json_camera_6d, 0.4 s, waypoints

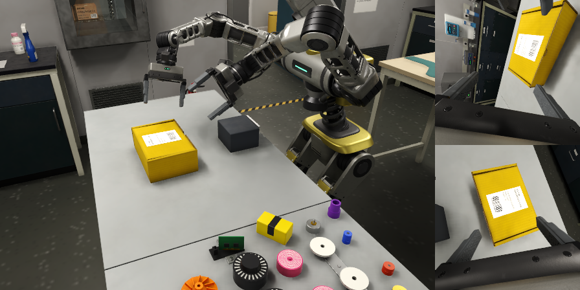R -181 -147 1150, -5 100 -2, -94 -6 -35, 110. L -46 -129 1035, -78 62 -4, 47 64 61, 110. Base. Camera 623, -2 -86 -51
{"right": {"position": [-0.181, -0.147, 1.150], "rotation": [0.348, -0.001, -0.937, -0.936, -0.059, -0.348], "gripper": 0.110}, "left": {"position": [-0.046, -0.129, 1.035], "rotation": [-0.404, -0.456, 0.793, 0.475, 0.637, 0.608], "gripper": 0.110}, "base": [0.000, 0.000, 0.000]}

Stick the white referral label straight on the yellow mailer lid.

{"right": {"position": [-0.198, -0.206, 1.196], "rotation": [0.347, 0.000, -0.938, -0.936, -0.056, -0.346], "gripper": 0.110}, "left": {"position": [-0.039, -0.141, 1.009], "rotation": [-0.406, -0.456, 0.792, 0.474, 0.635, 0.609], "gripper": 0.110}, "base": [0.000, 0.000, 0.000]}
